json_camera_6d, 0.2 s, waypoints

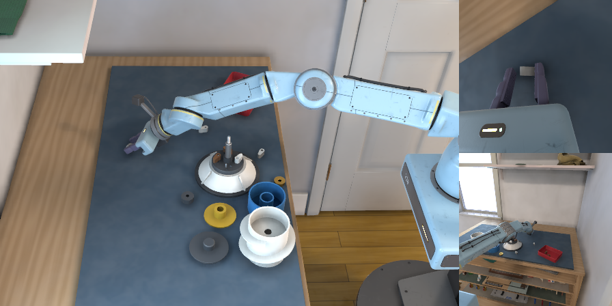R -258 -33 1662, -80 36 49, 20 -60 77, 33. Base. Camera 1158, 4 -72 -69
{"arm": {"position": [-0.258, -0.033, 1.662], "rotation": [-0.571, -0.712, -0.407, 0.203, -0.604, 0.771], "gripper": 0.033}, "base": [0.000, 0.000, 0.000]}

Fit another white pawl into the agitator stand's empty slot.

{"arm": {"position": [-0.259, -0.032, 1.662], "rotation": [-0.572, -0.712, -0.407, 0.203, -0.603, 0.771], "gripper": 0.000}, "base": [0.000, 0.000, 0.000]}
